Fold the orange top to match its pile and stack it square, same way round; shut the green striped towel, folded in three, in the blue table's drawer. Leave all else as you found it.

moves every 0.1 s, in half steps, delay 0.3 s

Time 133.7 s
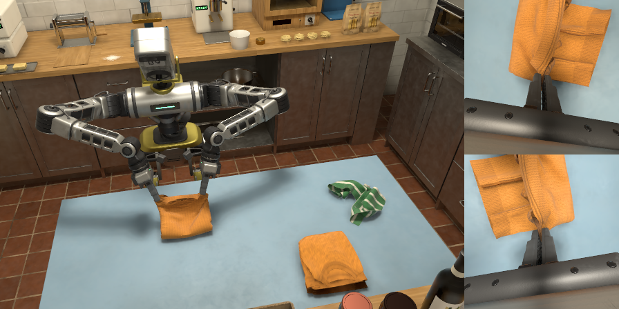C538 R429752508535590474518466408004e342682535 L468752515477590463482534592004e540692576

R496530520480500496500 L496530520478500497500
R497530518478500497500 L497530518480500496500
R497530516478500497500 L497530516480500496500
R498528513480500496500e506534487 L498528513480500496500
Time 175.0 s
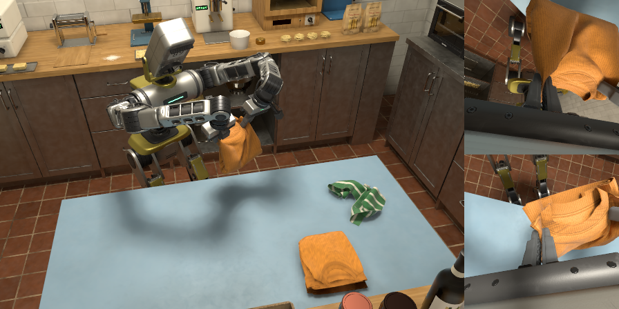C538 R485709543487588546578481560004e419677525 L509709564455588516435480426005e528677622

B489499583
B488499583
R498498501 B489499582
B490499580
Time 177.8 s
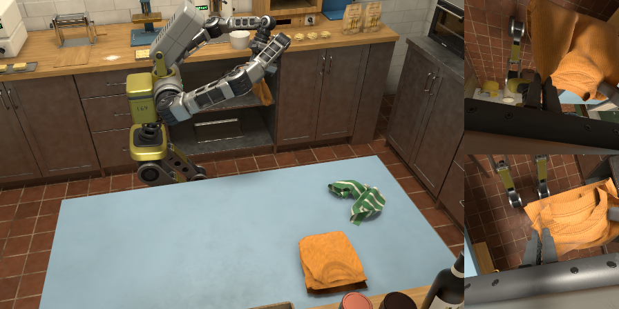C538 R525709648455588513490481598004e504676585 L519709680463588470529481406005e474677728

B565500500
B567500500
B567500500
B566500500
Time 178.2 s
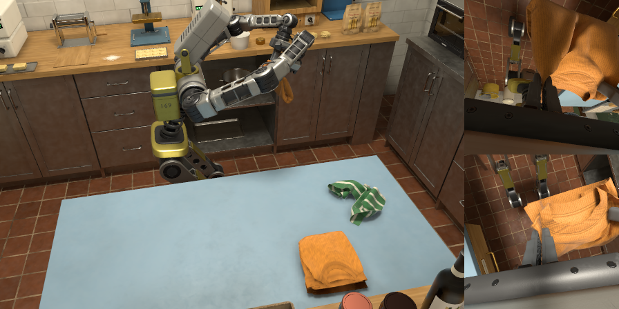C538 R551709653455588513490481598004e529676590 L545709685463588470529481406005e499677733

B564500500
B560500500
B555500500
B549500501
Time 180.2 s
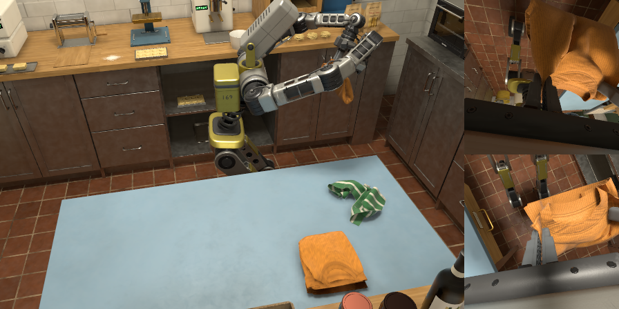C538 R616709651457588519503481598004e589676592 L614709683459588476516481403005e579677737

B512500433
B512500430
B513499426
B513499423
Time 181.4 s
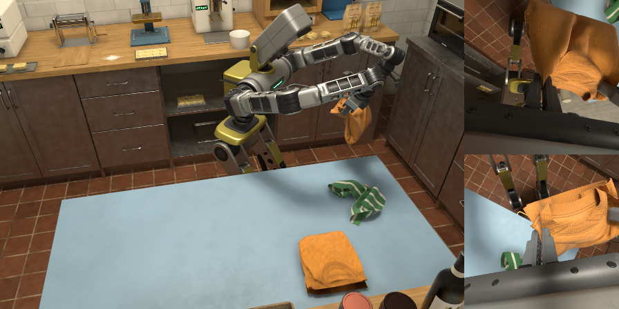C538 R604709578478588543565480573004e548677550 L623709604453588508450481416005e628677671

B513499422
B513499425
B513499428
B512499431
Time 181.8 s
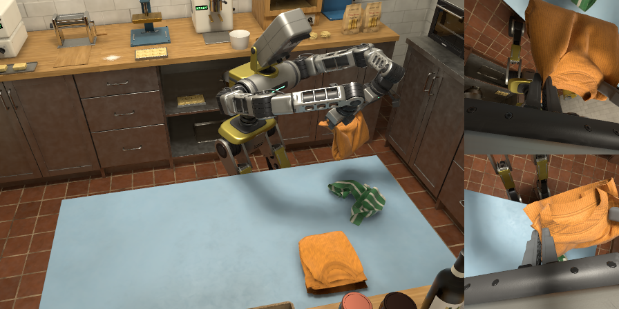C538 R587709555490588546582481555004e526677543 L612709576456588519430481431005e634677639

B511499435
R501498502 B510500440
B510500445
B509500450
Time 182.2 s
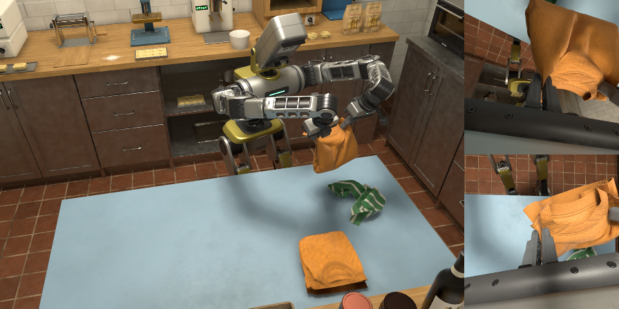C538 R568709540500588548592481535004e506677541 L597709554461588529417481448005e633677611

B508499455
R500500500 B507499461
L501498502 B506500467
L503500501 B504500474
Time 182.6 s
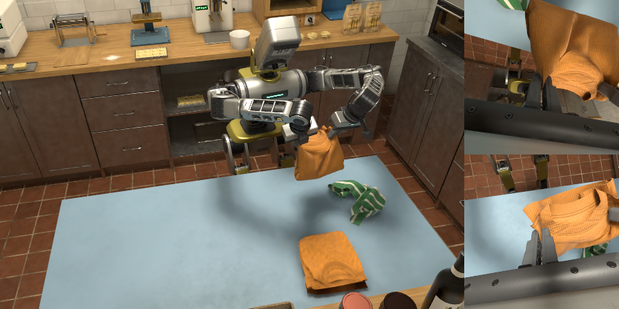C538 R552709531508588547596481520004e490676543 L583709540467588534410481462005e628677589

R503500501 B503500480
B502500487
L503500501 B501500493
R502500499500500500500
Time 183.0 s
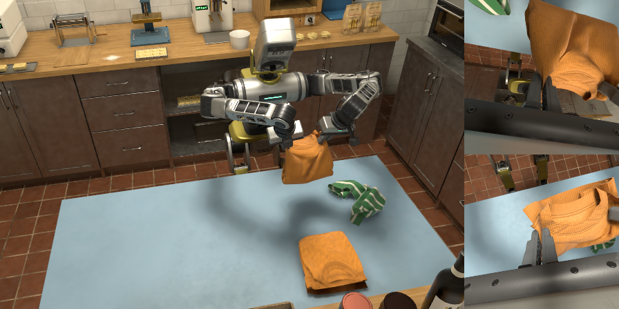C538 R543709527512588546598481510004e481677545 L574709534470588537406480471005e622677577

hold
hold
hold
hold
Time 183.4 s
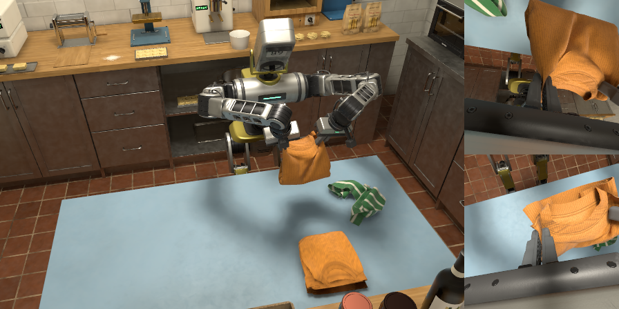C538 R541709527513588546598481509004e479677546 L573709533471588538406480473005e621677574

hold
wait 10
B502500500
B503500500
B504500500
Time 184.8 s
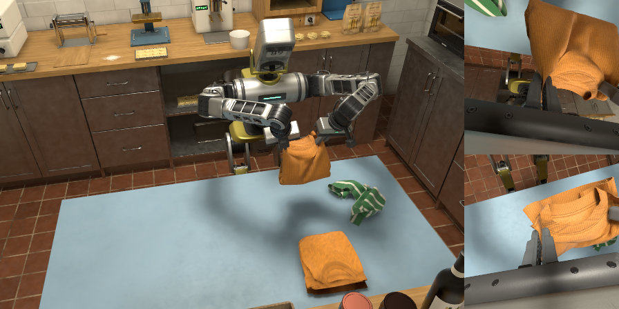C538 R541709527513588546598481509004e479677546 L573709533471588538406480473005e621677574

B506500500
B507500500
B508500500
B508500500
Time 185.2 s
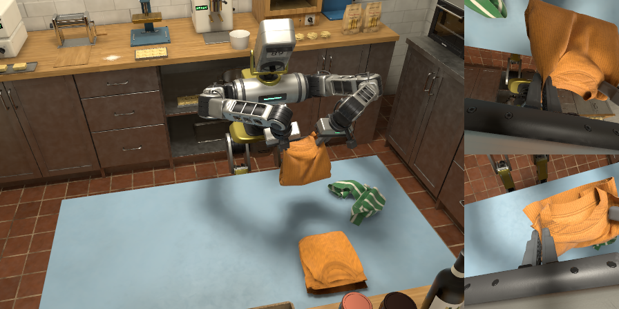C538 R541709526513588546598481509004e479677545 L573709532471588538406480473005e622677573

B509500500
B510500500
B510500500
B510500500
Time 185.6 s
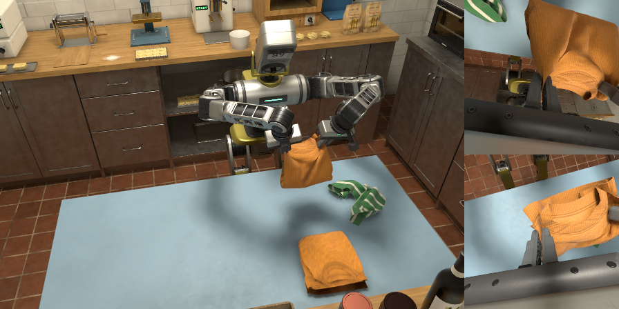C538 R542709522513588546598481509004e480677541 L573709528471588538406480473005e622677570

B510500500
B510500500
B510500500
B509500500
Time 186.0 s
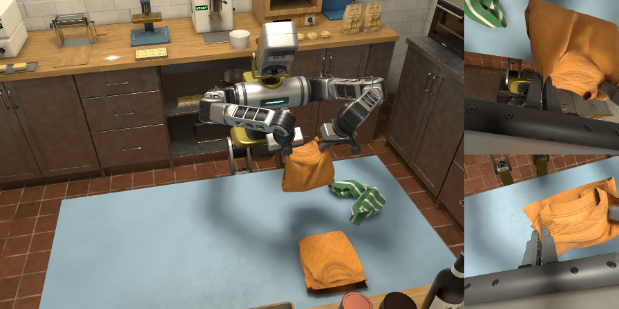C538 R543709517513588546598481509004e481677537 L574709524471588538406480473005e623677566

B508500500
B507500500
B506500500
B505500500
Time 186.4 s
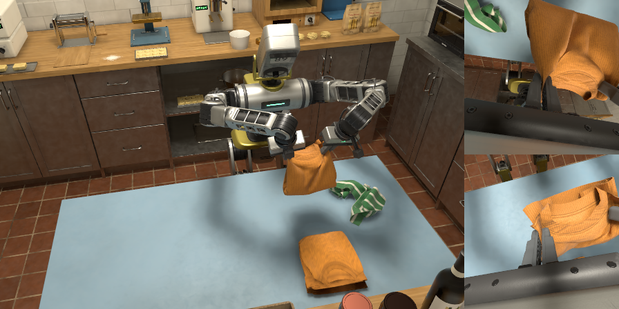C538 R543709513513588546598481509004e481677533 L575709519471588538406480473005e624677561

B504500500
B503500500
hold
hold
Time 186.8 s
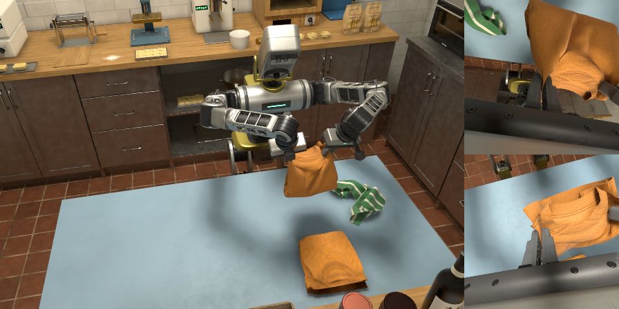C538 R544709511513588546598481509004e482677530 L576709517471588538406480473005e624677559

hold
B501500500
B502500500
B503500500
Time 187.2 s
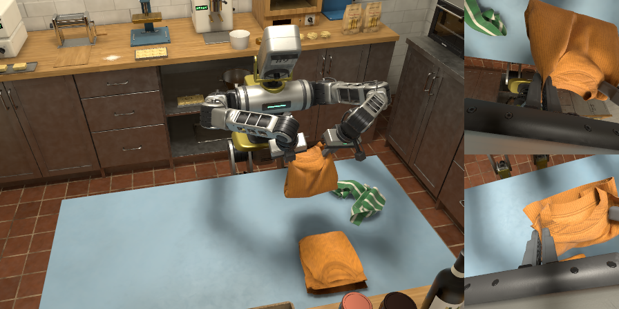C538 R544709510513588546598481509004e482677529 L576709516471588538406480473005e624677558

B503500500
B503500500
B503500500
B503500500
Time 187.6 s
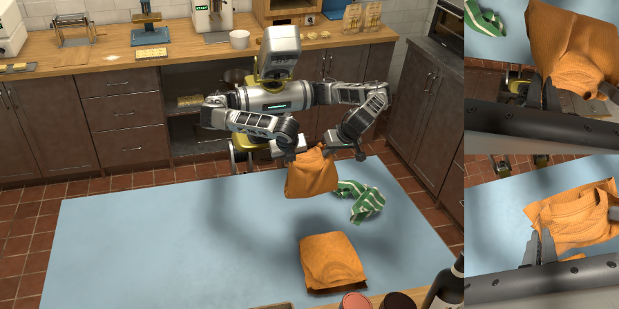C538 R544709509513588546598481509004e482677529 L576709515471588538406480473005e625677557

B504500500
B504500500
B505500500
B505500500
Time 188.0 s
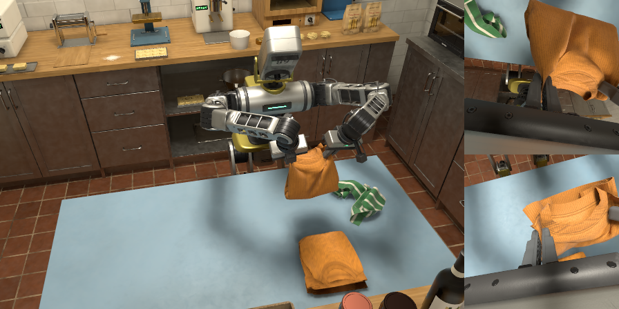C538 R544709508513588546598481509004e482677527 L576709514471588538406480473005e625677556

B505500500
B505500500
B505500500
B496500500
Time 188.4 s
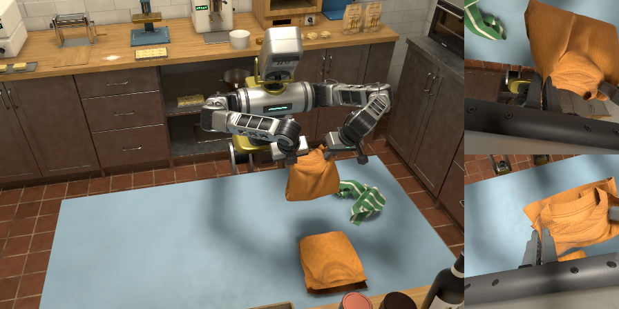C538 R545709506513588546598481509004e483677525 L576709512471588538406480473005e625677554

B490500500
B490500500
hold
hold
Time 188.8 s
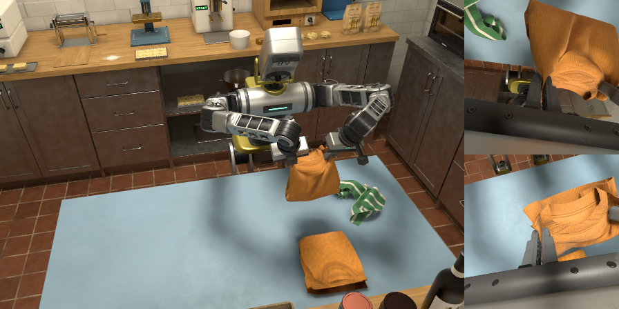C538 R545710506513588546598481509004e483677525 L576709512471588538406480473005e625677554

hold
hold
hold
hold
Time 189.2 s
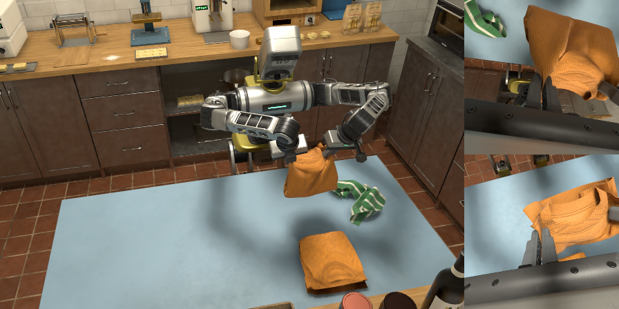C538 R544710508513588546598481509004e482677528 L576709514471588538406480473005e625677556

hold
hold
L500500500
hold
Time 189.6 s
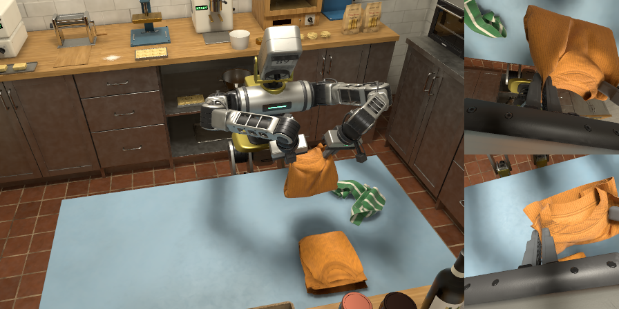C538 R544709508513588546598481509004e482677527 L576709515471588538406480473005e625677556

hold
hold
hold
hold
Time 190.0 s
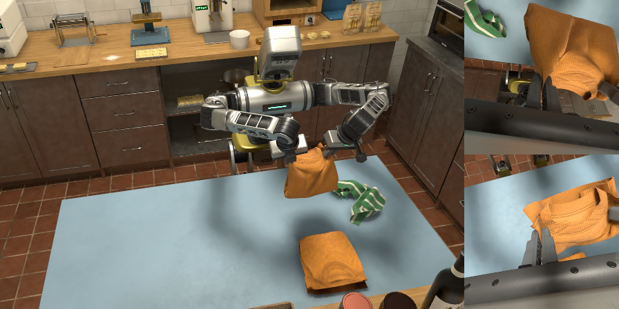C538 R544709508513588546598481509004e482677527 L576709515471588538406480473005e625677556

hold
B498500500
B496500500
B495500500
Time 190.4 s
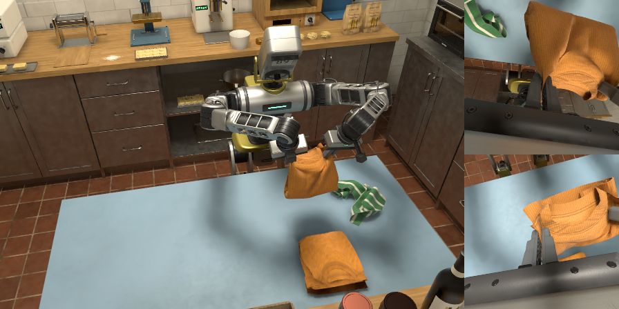C538 R544709508513588546598481509004e482677527 L576709515471588538406480473005e625677556

B495500500
B501500500
hold
hold
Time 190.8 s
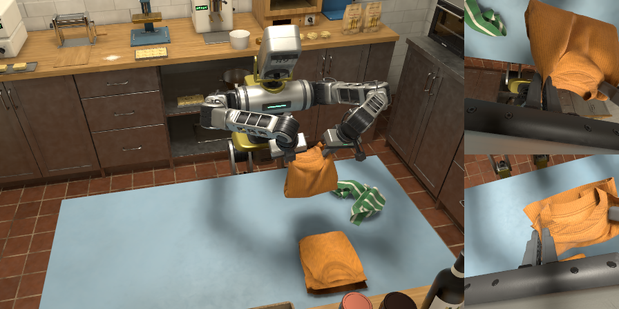C538 R544709510513588546598481509004e482677529 L576709516471588538406480473005e624677558

hold
hold
hold
hold
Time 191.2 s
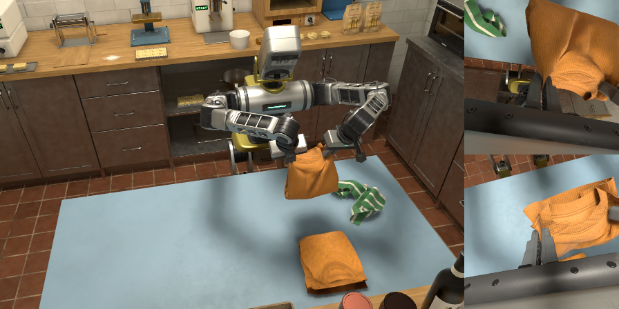C538 R544710509513588546598481509004e482677529 L576709515471588538406480473005e625677557

hold
hold
hold
hold
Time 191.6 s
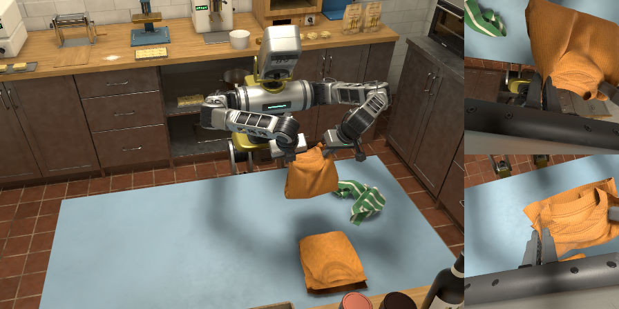C538 R544709510513588546598481509004e482677529 L576709516471588538406480473005e625677557

hold
hold
hold
hold
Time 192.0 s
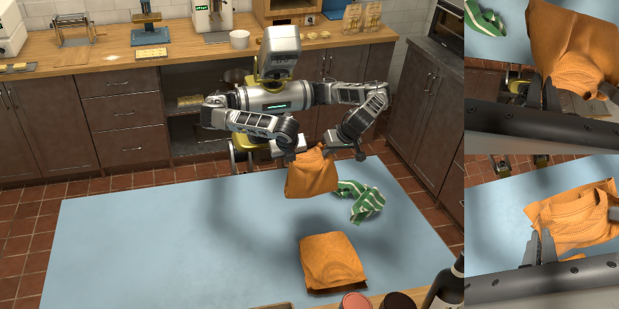C538 R544709510513588546598481509004e482677529 L576709516471588538406480473005e625677557

hold
hold
hold
hold
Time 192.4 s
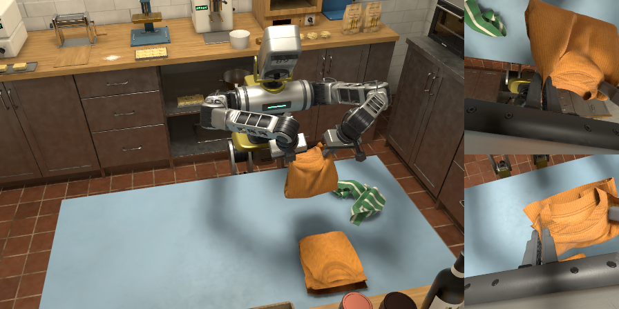C538 R544709510513588546598481509004e482677529 L576709516471588538406480473005e625677557

hold
hold
hold
hold
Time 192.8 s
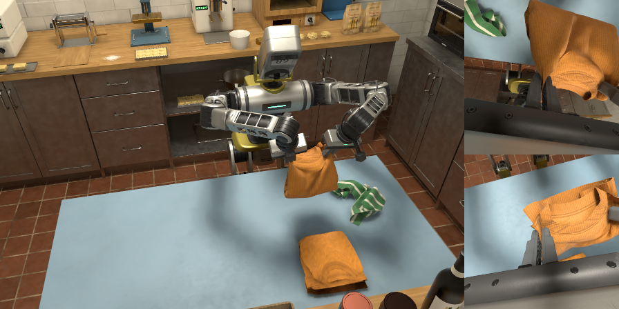C538 R544709510513588546598481509004e482677529 L576709516471588538406480473005e625677557

hold
hold
hold
hold
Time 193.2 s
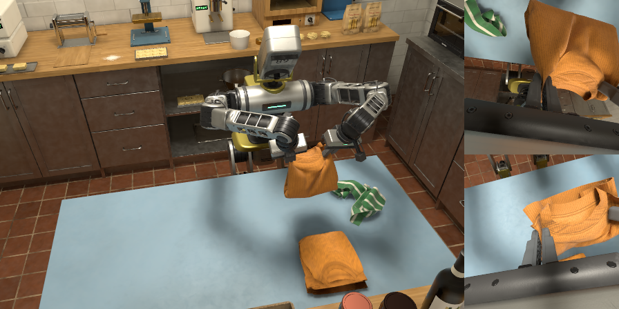C538 R544709510513588546598481509004e482677529 L576709516471588538406480473005e625677557

hold
hold
hold
hold
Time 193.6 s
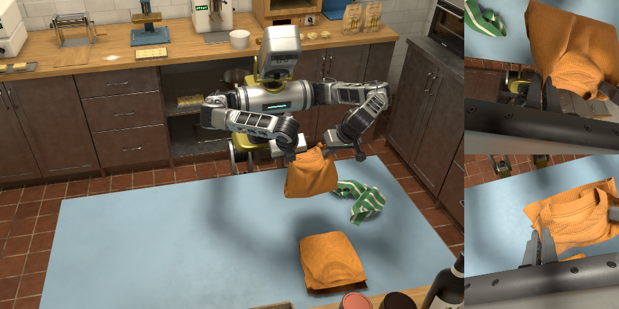C538 R544709510513588546598481509004e482677529 L576709516471588538406480473005e625677557

hold
hold
hold
R495506504498506501500 L497506499498506501500
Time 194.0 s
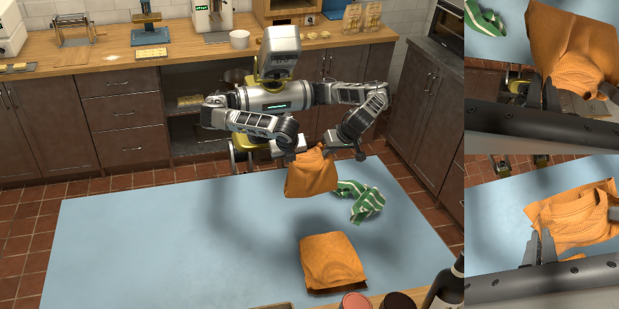C538 R544709510513588546598481509004e482677529 L576709516471588538406480473005e625677557

R492512509496512501500 L495512497496512499500
R489514512494514500500 L493516498496514499500
R489516512494514500500 L493516498494514500500
R489516512496514499500 L492516496494514500500
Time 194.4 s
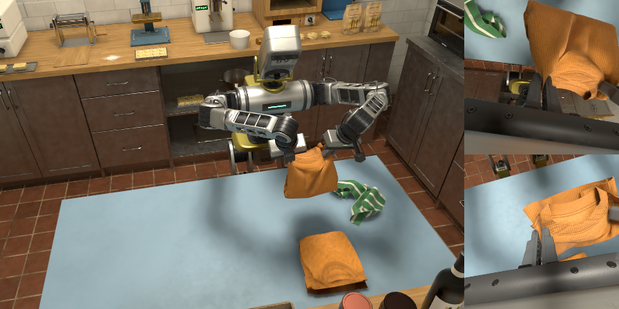C538 R544710510514589544598481506004e481677529 L576710515472588538405480476005e624677557

R490516514496516499500 L490516495494516502500
R488516514494518500500 L487516494492518502500
R488516516492518502500 L488516495492518501500
R488518516492518502500 L488516495492518501500
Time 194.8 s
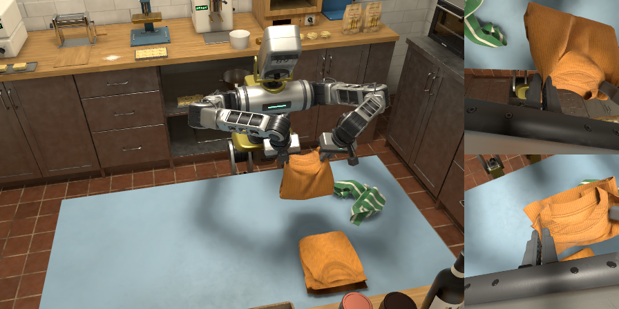C538 R541714513519590539598481496004e472676530 L574714515476590537403479487005e623678556

R488518514494520500500 L487518494492518501500
R486516515494520500500 L483518493492520501500
R487516517492520501500 L483516493492522501500
R488516516492522501500e464490520 L483516493492522501500
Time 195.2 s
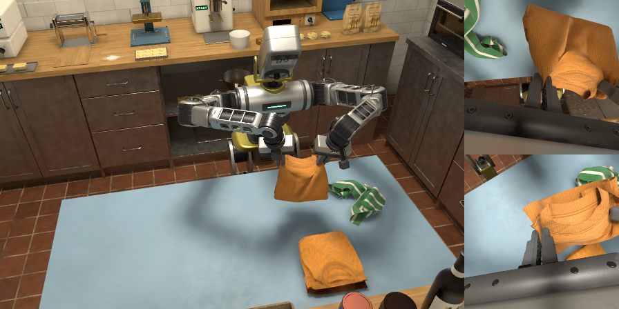C538 R539717516522592532597482486004e464676532 L571717514479591535402478500005e621679554

R488514516492524501500e467488521 L483516493492522501500
R487514517492524501500e469490521 L479514492492524501500
R487512519492526502500 L476512491492526501500
R485512519495528504500 L476512491492528502500
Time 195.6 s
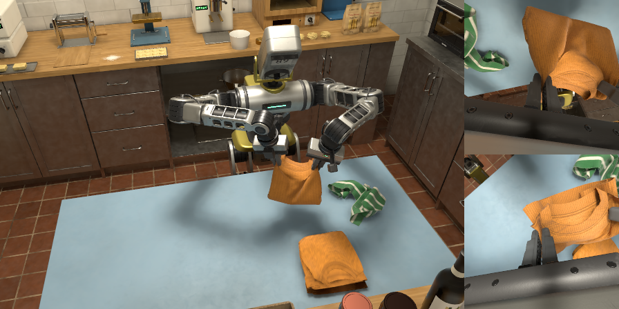C538 R536721519527594522594480471004e455675535 L568721512484593532404478517005e618681552

R485510519497530503500 L474512492495528504500
R485510519497530503500 L469510489495530504500
R485510519495530504500 L467510488495532504500
R487508519495532504500 L467508490495532504500
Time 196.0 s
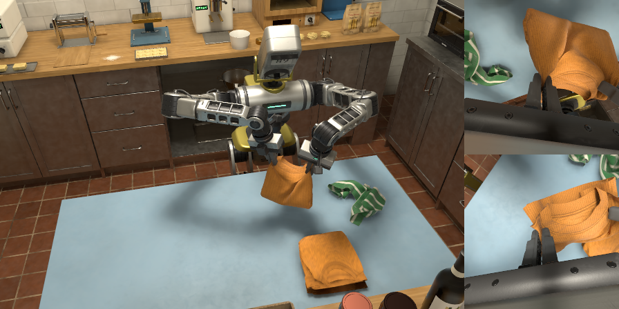C538 R533725524529595510585479452004e449673540 L562724510490595529411479539005e613682550

R489508518495534504500 L467508490495532504500
R490510516495534504500e496478520 L465510488495532504500
R492510513497534503500e502476518 L465510488495532504500
R495508512497534503500e507478515 L462508491495534504500
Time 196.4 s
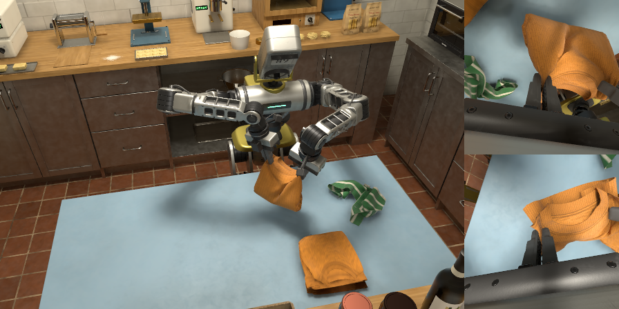C538 R530726528528596501574479436004e445670544 L556726508494596528421478558005e604683548

R497506511497534503500e510478511 L457508491497534503500
R499506511499534503500e514476510 L455508489497534503500
R499506511499536503500 L456506487497536503500
R499508509499536504500 L461508489499536503500
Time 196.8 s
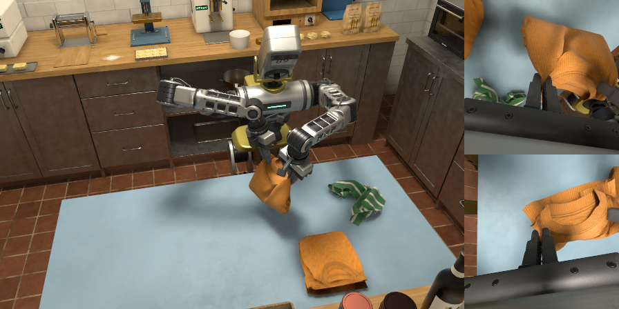C538 R529729531524597490553478418004e445666548 L546729505499597526442478578005e594685546

R501510508499536504500 L466510492499534503500
R504512505499530503500 L479512494499530503500
R505514503500524500500 L491514497499524503500
R504520501500514500500 L499522498499514503500
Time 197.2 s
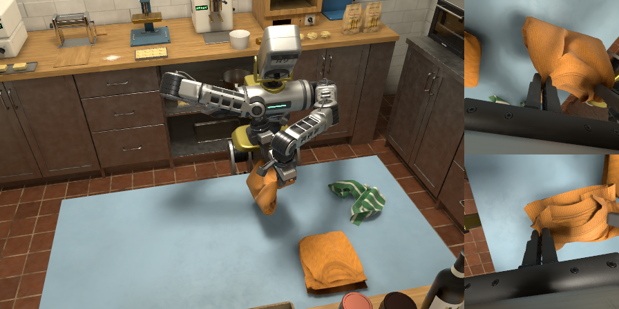C538 R528730533517597483530479407004e449660550 L537730503503597525465478591005e579688547

R507528502 L504530501
R509534503 L511532501
R511536503e525498488 L513534502
R513532502 L515532501
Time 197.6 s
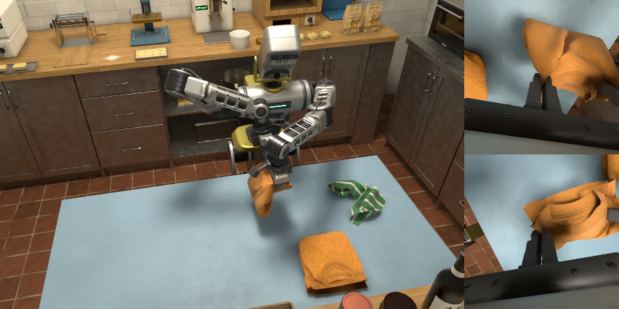C538 R529734534514597480517478404004e453657550 L535734502506597523479478595005e575690547

R518528503 L518528503
R523526505 L520526504
R525524505 L525526505
R527524506 L529524505
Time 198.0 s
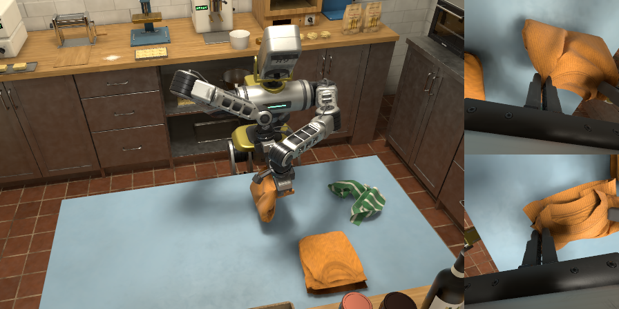C538 R532742534514597480517478404004e459657547 L538742503505597523479478595005e581692545

R527524506 L529524505
R529524505 L528524503
R527524504 L527524504
R527524504 L527524504
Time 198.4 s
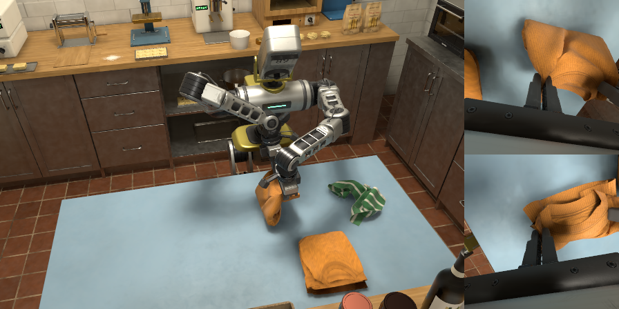C538 R538748536514597480517478404004e467658543 L544748504505597523479478595005e589694544

R525524505501500502500 L527524504
R525524507e545502496 L525522505
R525522507e543502497 L525522505499500503500
R525520505498502501500e538508494 L525522505
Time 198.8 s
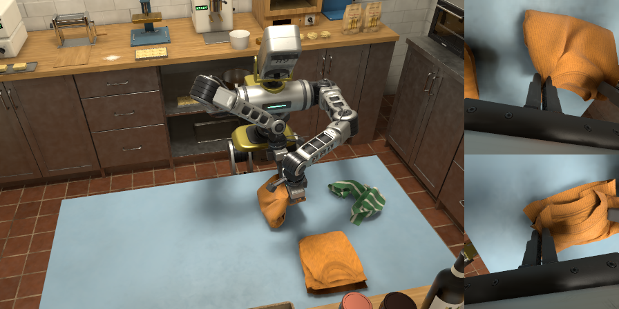C538 R544753536514597480517478404004e476659540 L550753505505597523479478595005e597696544

R525522505e537510492 L525522505
R522522503e536510495 L523522505
R520522504501500502500 L522520503501502502500
R520522504 L520522502
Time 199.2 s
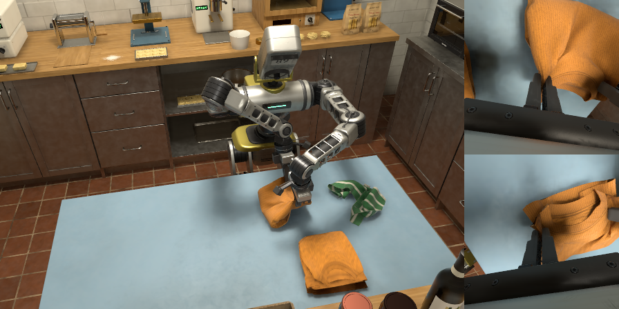C538 R549758538512597480517478404004e485660539 L555758506504597523479479595005e604698544

R520520504499500503500 L520522502499500503500
R518520505499500503500 L518520503499500504500
R516520503499500504500 L516518503499500504500
R515518501 L516518503499500504500
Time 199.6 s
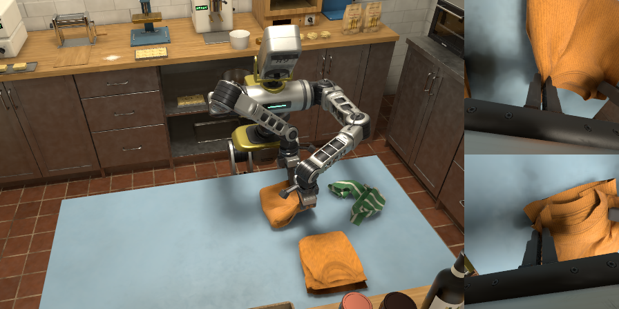C538 R554763538511597480517478404004e493663537 L560763507503597523480478596005e609701545

R514516504499500503500 L516518503
R514516504499500504500 L513518502499500504500
R513516502 L511518503
R511516503501500502500 L511516503499500503500e514498506
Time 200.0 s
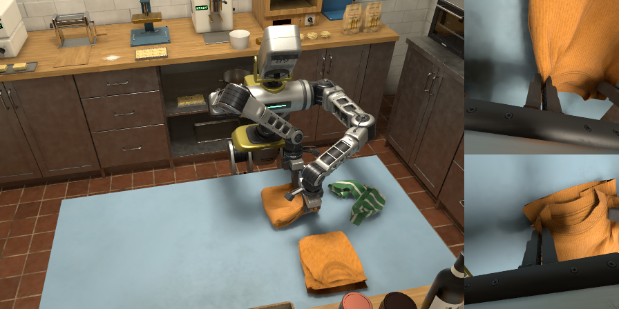C538 R558767539508597479518478404004e500666537 L564767508500597522481478596005e614703546

R511516503499500503500 L511514503499500503500e511502503
R509514501499502503500 L511512501499500504500e511506503
R509512501 L509512501
R504508501501500502500 L504508501
